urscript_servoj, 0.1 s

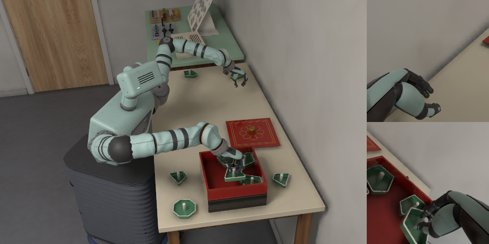R joints 143 66 -112 96 116 -57 52, 636 -140 972, 0 -1 -100, 94 35 0, 5, tips 12 28 105, 18 47 106, 3 45 105. L joints 85 132 -77 111 101 -58 64, 445 579 905, 2 0 -100, -81 -59 -1, 22, tips 12 -22 105, 17 -56 105, 4 -57 105. Torso joints 100. Base. Camera 943 -1139 1924, -37 73 -57, 91 40 -7
servoj([2.4942, 1.1550, -1.9547, 1.6691, 2.0286, -0.9973, 0.9110]) # right
rq_move(239) # right
set_thumb([0.012, 0.028, 0.105]) # right
set_index([0.018, 0.047, 0.106]) # right
set_middle([0.003, 0.045, 0.105]) # right
servoj([1.4838, 2.3068, -1.3355, 1.9459, 1.7603, -1.0093, 1.1162]) # left
rq_move(186) # left
set_thumb([0.012, -0.022, 0.105]) # left
set_index([0.017, -0.056, 0.105]) # left
set_middle([0.004, -0.057, 0.105]) # left
set_torso([0.100])
set_base([0.000, 0.000, 0.0000])

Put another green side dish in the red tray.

servoj([2.4889, 1.1522, -1.9564, 1.6692, 2.0238, -0.9923, 0.9113]) # right
rq_move(255) # right
set_thumb([0.013, 0.036, 0.102]) # right
set_index([0.017, 0.040, 0.104]) # right
set_middle([0.004, 0.045, 0.105]) # right
servoj([1.4591, 2.3108, -1.4061, 1.8294, 1.7428, -0.9876, 1.1484]) # left
rq_move(185) # left
set_thumb([0.013, -0.022, 0.105]) # left
set_middle([0.004, -0.056, 0.105]) # left
set_torso([0.102])
set_base([0.000, 0.000, 0.0002])
